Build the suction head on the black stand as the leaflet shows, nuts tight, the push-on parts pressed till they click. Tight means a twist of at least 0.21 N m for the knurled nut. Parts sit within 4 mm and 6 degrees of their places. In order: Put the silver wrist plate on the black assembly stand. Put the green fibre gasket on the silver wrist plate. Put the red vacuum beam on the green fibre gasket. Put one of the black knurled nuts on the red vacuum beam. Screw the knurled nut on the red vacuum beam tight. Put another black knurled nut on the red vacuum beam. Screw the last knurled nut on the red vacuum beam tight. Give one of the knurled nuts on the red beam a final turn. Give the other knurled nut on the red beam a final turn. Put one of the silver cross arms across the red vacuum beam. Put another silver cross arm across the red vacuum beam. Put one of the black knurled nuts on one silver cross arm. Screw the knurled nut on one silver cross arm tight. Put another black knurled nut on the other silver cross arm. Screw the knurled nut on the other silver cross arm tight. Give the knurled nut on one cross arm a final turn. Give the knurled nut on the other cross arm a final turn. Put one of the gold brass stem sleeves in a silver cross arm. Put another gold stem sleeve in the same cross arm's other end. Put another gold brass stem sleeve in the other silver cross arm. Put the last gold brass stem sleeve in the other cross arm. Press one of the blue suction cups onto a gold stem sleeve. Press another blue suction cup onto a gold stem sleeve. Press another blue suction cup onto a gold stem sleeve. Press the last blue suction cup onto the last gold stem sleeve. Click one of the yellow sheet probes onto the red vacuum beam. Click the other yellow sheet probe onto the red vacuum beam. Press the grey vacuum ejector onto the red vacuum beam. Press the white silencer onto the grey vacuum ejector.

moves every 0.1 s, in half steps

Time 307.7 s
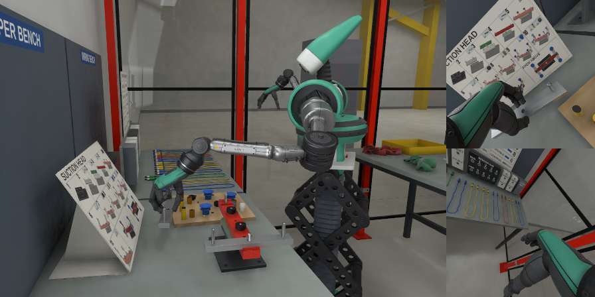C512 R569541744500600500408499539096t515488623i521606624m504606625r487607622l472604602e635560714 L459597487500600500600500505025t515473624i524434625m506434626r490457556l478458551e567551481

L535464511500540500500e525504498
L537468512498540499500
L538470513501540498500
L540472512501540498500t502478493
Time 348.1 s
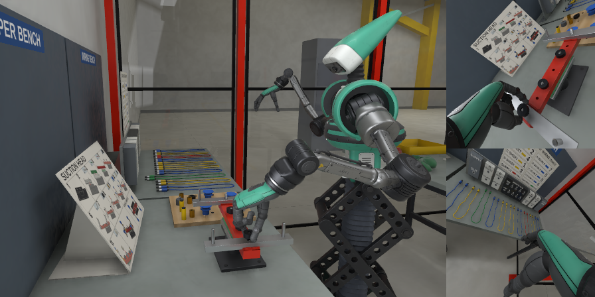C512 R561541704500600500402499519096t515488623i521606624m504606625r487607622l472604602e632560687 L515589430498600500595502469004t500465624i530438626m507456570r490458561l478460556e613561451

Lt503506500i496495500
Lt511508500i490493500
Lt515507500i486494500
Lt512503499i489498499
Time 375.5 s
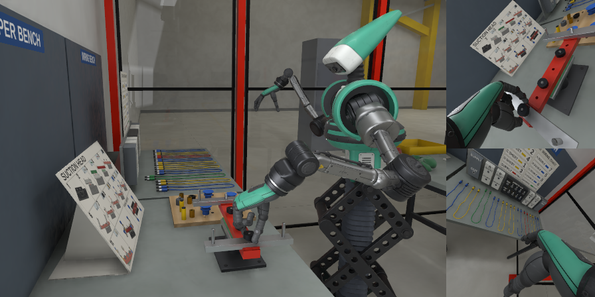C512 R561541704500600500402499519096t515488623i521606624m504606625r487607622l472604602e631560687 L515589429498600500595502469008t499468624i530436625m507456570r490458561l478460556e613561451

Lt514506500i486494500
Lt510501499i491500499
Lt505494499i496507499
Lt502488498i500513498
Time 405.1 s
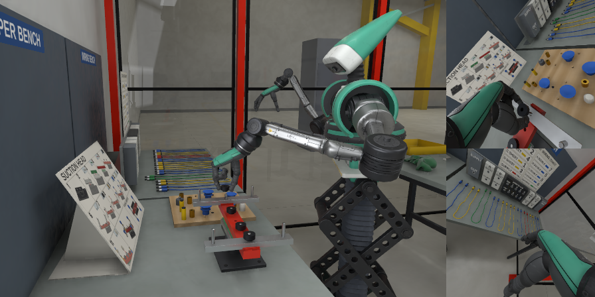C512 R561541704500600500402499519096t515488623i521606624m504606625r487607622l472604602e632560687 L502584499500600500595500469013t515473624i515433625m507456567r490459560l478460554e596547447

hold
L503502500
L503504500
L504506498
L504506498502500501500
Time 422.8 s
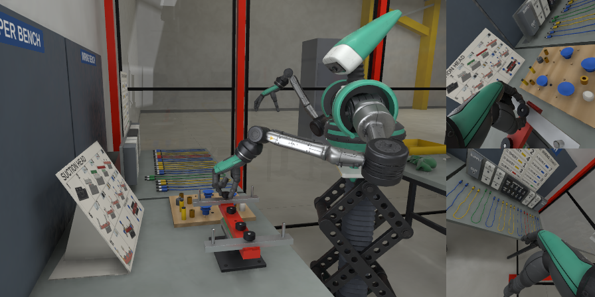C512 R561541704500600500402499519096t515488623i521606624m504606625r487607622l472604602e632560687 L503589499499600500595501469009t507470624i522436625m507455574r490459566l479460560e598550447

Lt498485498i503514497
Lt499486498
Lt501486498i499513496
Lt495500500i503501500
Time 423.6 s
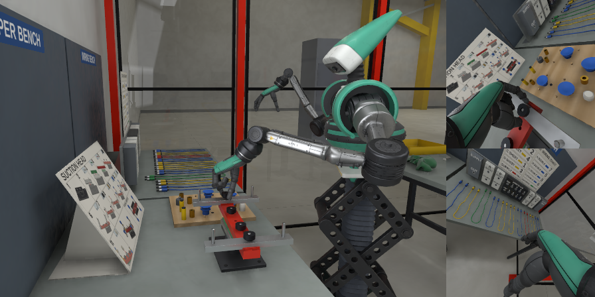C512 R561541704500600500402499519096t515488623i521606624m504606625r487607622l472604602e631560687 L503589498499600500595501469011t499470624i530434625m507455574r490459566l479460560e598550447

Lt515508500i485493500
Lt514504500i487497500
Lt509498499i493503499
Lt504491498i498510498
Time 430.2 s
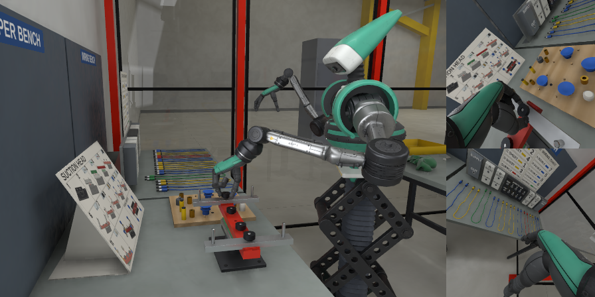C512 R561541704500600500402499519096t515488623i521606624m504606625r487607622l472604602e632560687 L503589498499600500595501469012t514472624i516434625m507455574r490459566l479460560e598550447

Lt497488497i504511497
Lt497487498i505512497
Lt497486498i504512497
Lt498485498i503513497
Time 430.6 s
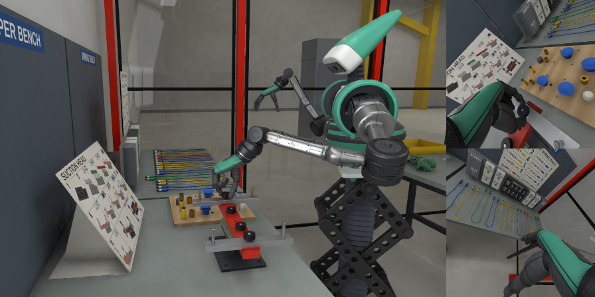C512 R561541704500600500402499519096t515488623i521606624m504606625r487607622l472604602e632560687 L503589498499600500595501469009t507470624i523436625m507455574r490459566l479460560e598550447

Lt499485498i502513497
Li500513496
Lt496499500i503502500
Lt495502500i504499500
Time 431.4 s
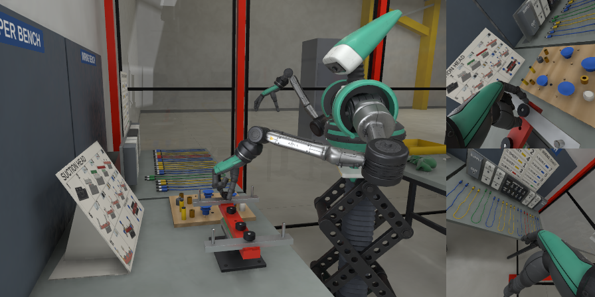C512 R561541704500600500402499519096t515488623i521606624m504606625r487607622l472604602e631560687 L503589498499600500595501469010t498470624i530435625m507455574r490459566l479460560e598550447

Lt516507500i486494500
Lt512503500i489499500
Lt506495499i495506499
Lt502488498i499512498
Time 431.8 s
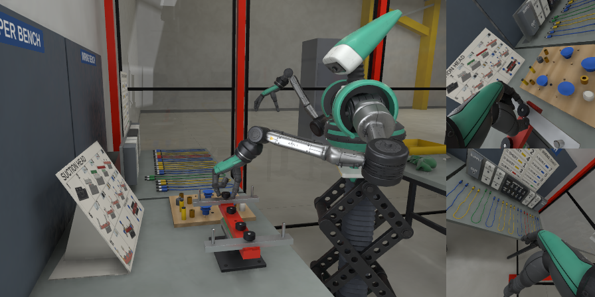C512 R561541704500600500402499519096t515488623i521606624m504606625r487607622l472604602e632560687 L503589498499600500595501469017t514475624i516431625m507455574r490459566l479460560e598550447

Lt502486497i501513497
Lt498489497i502511497
L500500500i503511497
Lt497489497i504511497
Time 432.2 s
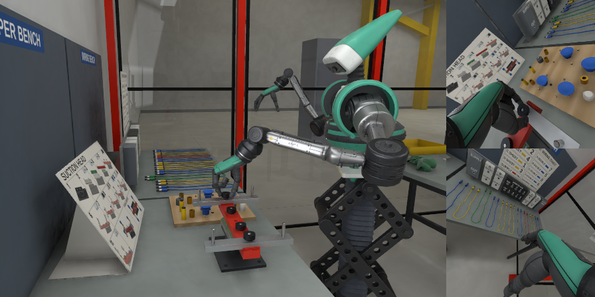C512 R561541704500600500402499519096t515488623i521606624m504606625r487607622l472604602e632560687 L503589498499600500595501469011t513471624i516434625m507455574r490459566l479460560e598550447

Lt496488498i504512497
Lt496487498i504512497
Lt497486498i504513497
Lt498485498i503513497
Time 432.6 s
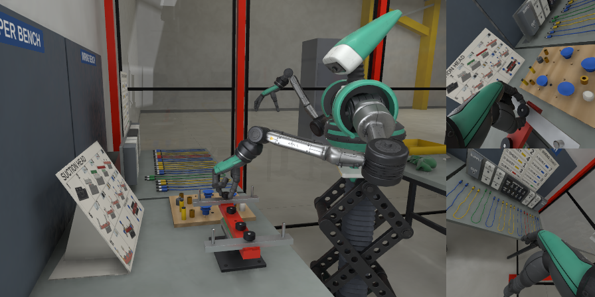C512 R561541704500600500402499519096t515488623i521606624m504606625r487607622l472604602e632560687 L503589499499600500595501469008t506469624i524436625m507455574r490459566l479460560e598550447

Li501514497
Lt501486498
Lt495500500i503501500
Lt494503500i505498500
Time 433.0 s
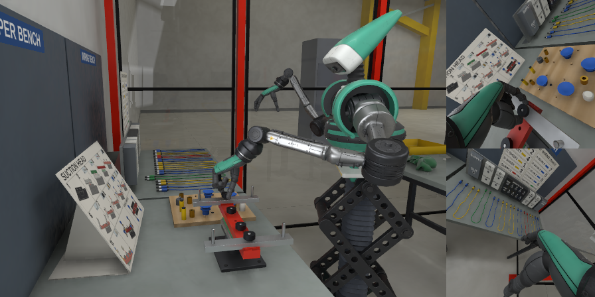C512 R561541704499600500402499519096t515488623i521606624m504606625r487607622l472604602e632560687 L503589499499600500595501469002t501465624i529440626m507455574r490459566l479460560e598550447

Lt496504500i504497500
Lt502507500i498494500
Lt510509500i490492500
Lt515508500i485492500
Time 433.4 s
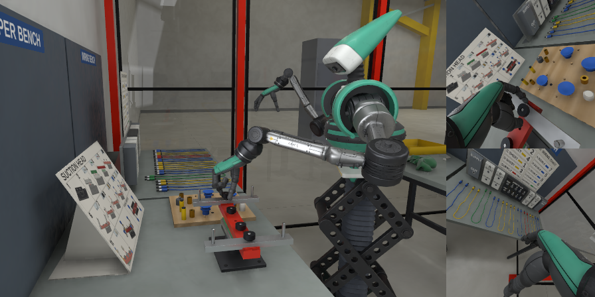C512 R561541704500600500402499519096t515488623i521606624m504606625r487607622l472604602e631560687 L503589498499600500595501469011t499471624i530435626m507455574r490459566l479460560e598550447

Lt514504500i487496500
Lt508498499i492503499
Lt504491498i498510498
Lt502487497i501514497
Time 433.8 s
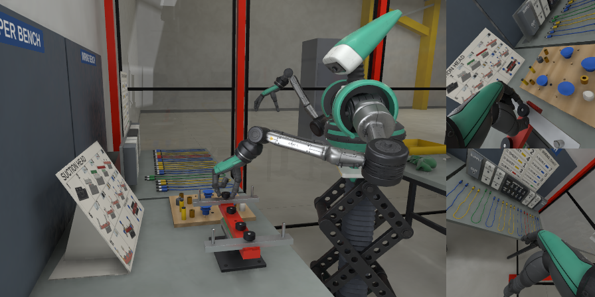C512 R561541704500600500402499519096t515488623i521606624m504606625r487607622l472604602e632560687 L503589498499600500595501469014t514473624i515433625m507455574r490459566l479460560e598550447

Lt499488498i502512498
Lt498489498
Lt497489498i503511497
Lt496488498i504512497
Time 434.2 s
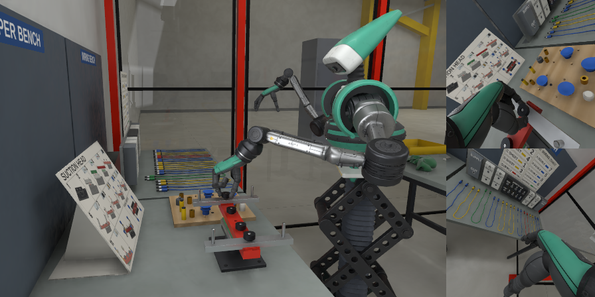C512 R561541704500600500402499519096t515488623i521606624m504606625r487607622l472604602e632560687 L503589498499600500595501469011t512471624i517434625m507455574r490459566l479460560e598550447

Lt496487498i505512497
Lt496486498i504513497
Lt497485497i503514496
Lt499485498i502514497
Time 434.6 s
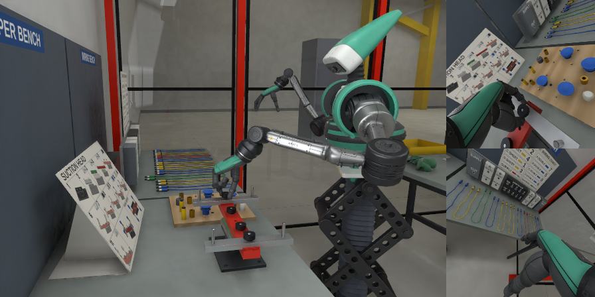C512 R561541704500600500402499519096t515488623i521606624m504606625r487607622l472604602e632560687 L503589499499600500595501469006t504467624i526437626m507455574r490459566l479460560e598550447

Li500514496
Lt496499500i503503500
Lt495502500i504500500
Lt495503500i504498500
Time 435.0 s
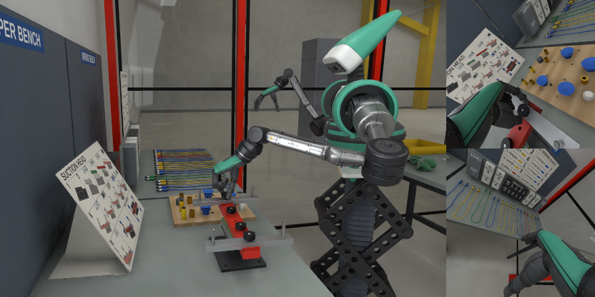C512 R561541704500600500402499519096t515488623i521606624m504606625r487607622l472604602e632560687 L503589498499600500595501469005t498467624i531438626m507455574r490459566l479460560e598550447

Lt499505500i500496500
Lt507507500i494493500
Lt514509500i487492500
Lt515507500i485494500
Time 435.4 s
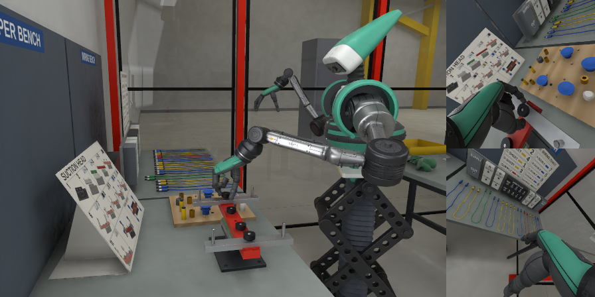C512 R561541704500600500402499519096t515488623i521606624m504606625r487607622l472604602e631560687 L503589498499600500595501469017t508475625i522430626m507455574r490459566l479460560e598550447

Lt510501499i490500499
Lt505493498i496507498
Lt502487498i500513498
Lt501487498i501513498
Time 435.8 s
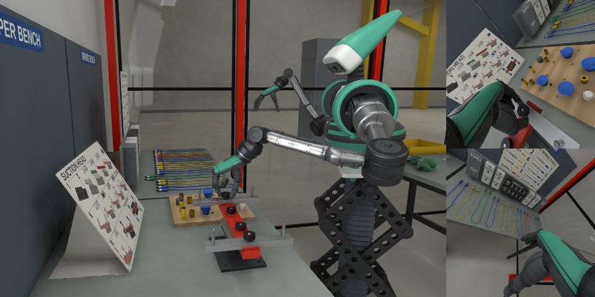C512 R561541704500600500402499519096t515488623i521606624m504606625r487607622l472604602e632560687 L503589498499600500595501469012t514472624i515434625m507455574r490459566l479460560e598550447

Lt498489498i502512498
Lt498489497i503511497
Lt497488497i504512496
Lt496487497i504512496
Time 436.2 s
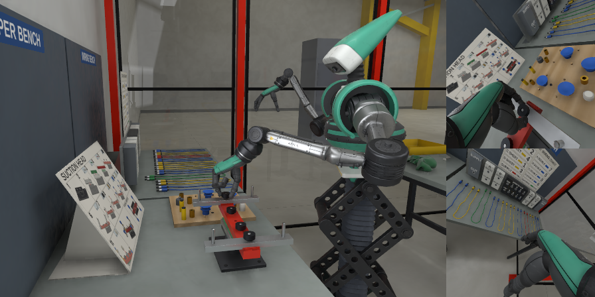C512 R561541704500600500402499519096t515488623i521606624m504606625r487607622l472604602e632560687 L503589498499600500595501469011t511471624i518434625m507455574r490459566l479460560e598550447

Lt496486498i505513497
Lt496486498i504513497
Lt498485498i503514497
Lt500485498i501514496
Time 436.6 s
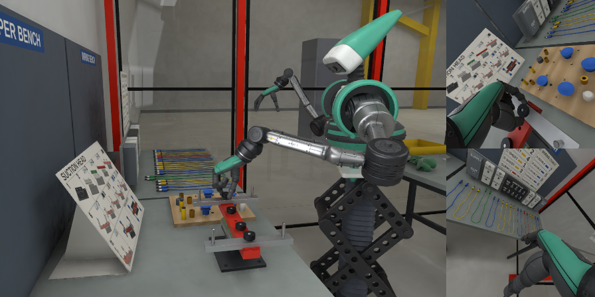C512 R561541704500600500402499519096t515488623i521606624m504606625r487607622l472604602e632560687 L503589499499600500595501469006t504467624i526437626m507455574r490459566l479460560e598550447

Li499514496
Lt495501500i503501500
Lt494504500i504498500
Lt497505500i502496500
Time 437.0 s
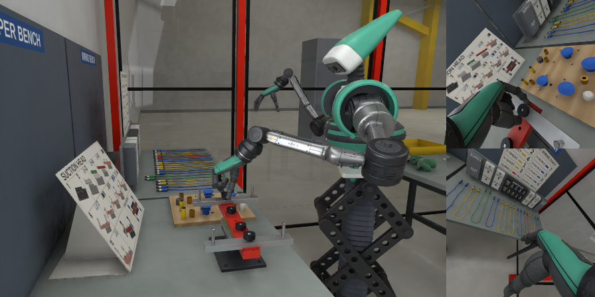C512 R561541704500600500402499519096t515488623i521606624m504606625r487607622l472604602e632560687 L503589498499600500595501469006t497467624i532438625m507455574r490459566l479460560e598550447

Lt503507500i496493500
Lt511509500i489492500
Lt516508500i485493500
Lt513504500i488498500
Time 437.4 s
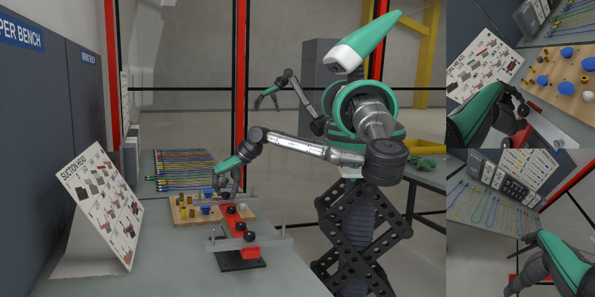C512 R561541704500600500402499519096t515488623i521606624m504606625r487607622l472604602e632560687 L503589498499600500595501469019t510476624i519429625m507455574r490459566l479460560e598550447

Lt508497499i494504499
Lt503489498i499511498
Lt502486497i501514497
Lt498488498
Li502512498
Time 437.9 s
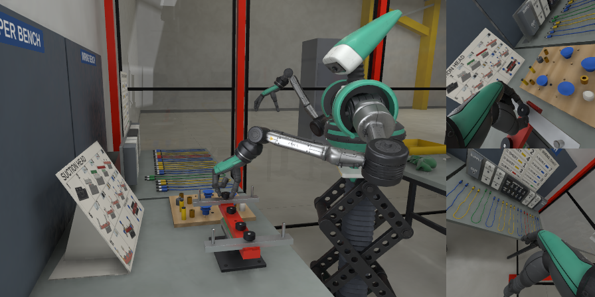C512 R561541704500600500402499519096t515488623i521606624m504606625r487607622l472604602e632560687 L503589498499600500595501469012t514472624i515434625m507455574r490459566l479460560e598550447

Lt497488497i504512497
Lt496488497
Lt496487497i505513496
Lt496486498i504513497
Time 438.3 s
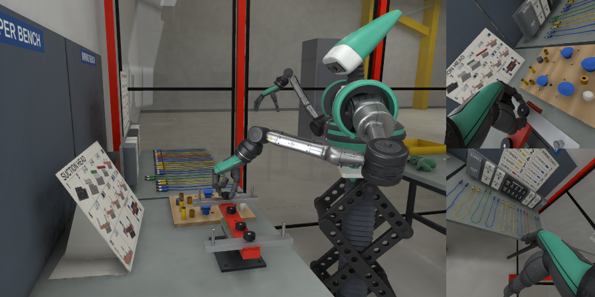C512 R561541704500600500402499519096t515488623i521606624m504606625r487607622l472604602e632560687 L503589499499600500595501469011t508471624i522435625m507455574r490459566l479460560e598550447

Lt497485498i504514497
Lt499484498i502514497
Lt501485498i500514496
Lt496499500i502502500
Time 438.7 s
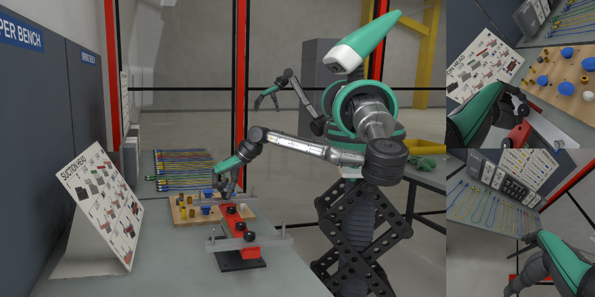C512 R561541704500600500402499519096t515488623i521606624m504606625r487607622l472604602e632560687 L503589498499600500595501469002t500464624i530439625m507455574r490459566l479460560e598550447

Lt495503500i503499500
Lt496504500i503498500
Lt501506500i499495500
Lt508508500i492492500
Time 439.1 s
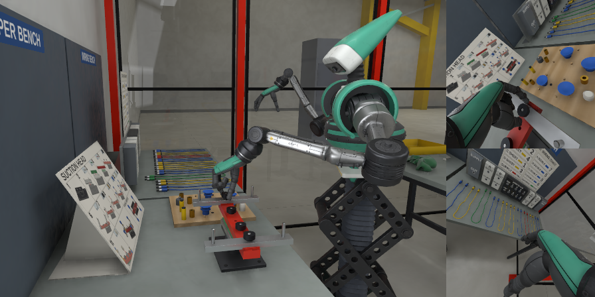C512 R561541704500600500402499519096t515488623i521606624m504606625r487607622l472604602e632560687 L503589498499600500595501469010t498470624i531435626m507455574r490459566l479460560e598550447

L500500500t515509500i486492500
Lt515506500i486495500
Lt509500499i491501499
Lt504492499i497509499
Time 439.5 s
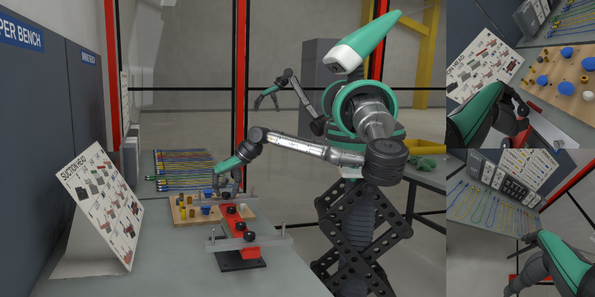C512 R561541704500600500402499519096t515488623i521606624m504606625r487607622l472604602e632560687 L503589498499600500595501469017t514475624i515430625m507455574r490459566l479460560e598550447

Lt502487498i501514498
Lt499487498i502513498
hold
Lt498488498i503511497
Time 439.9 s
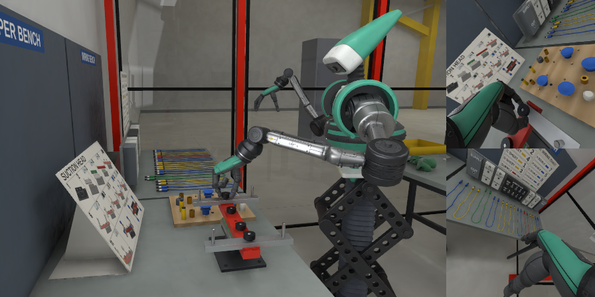C512 R561541704500600500402499519096t515488623i521606624m504606625r487607622l472604602e632560687 L503589498499600500595501469012t513472624i516434626m507455574r490459566l479460560e598550447

Lt497488497i504512496
Lt497487497i505512496
Lt497486497i504513496
Lt498485498i503513497
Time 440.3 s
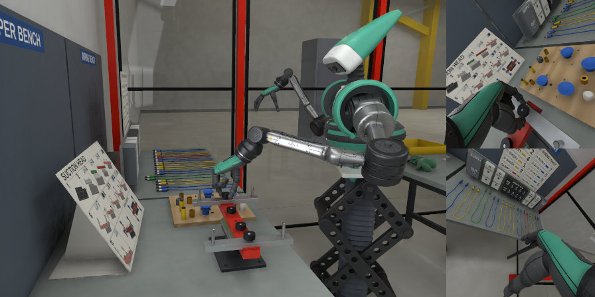C512 R561541704500600500402499519096t515488623i521606624m504606625r487607622l472604602e632560687 L503589499499600500595501469009t506469624i523436625m507455574r490459566l479460560e598550447

Lt499485498i502514497
Lt501485499
Lt496498500i503502500
Lt496502500i504499500
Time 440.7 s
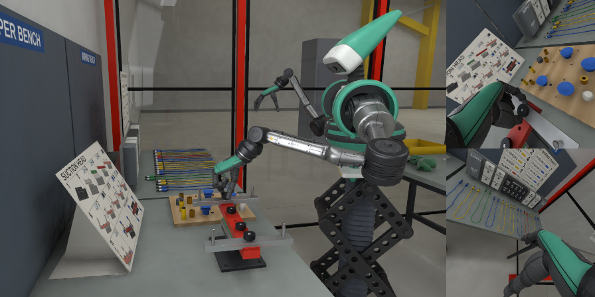C512 R561541704499600500402499519096t515488623i521606624m504606625r487607622l472604602e632560687 L503589499499600500595501469003t499465624i529439626m507455574r490459566l479460560e598550447

Lt496503500i505498500
Lt499505500i502496500
Lt505507500i495493500
Lt512509500i487492500
